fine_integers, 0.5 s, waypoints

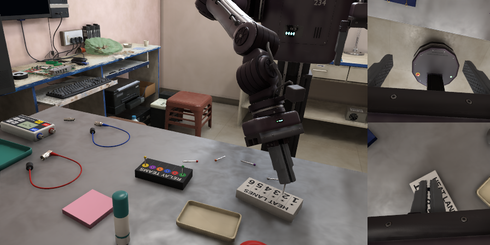R 739 -26 75, 40 40 -83, 71 -70 0, 4. L 513 117 266, 0 0 -100, 0 -100 0, 110. Camera 1259 -81 391, -88 -26 -40, -30 95 3
73910,-2576,7462,-25870,-10812,-8001,396,51269,11728,26584,-31406,-17,42,11000

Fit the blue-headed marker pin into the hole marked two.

73871,-2757,7252,-25746,-10760,-8206,0,51264,11735,26581,-31402,-20,28,11000
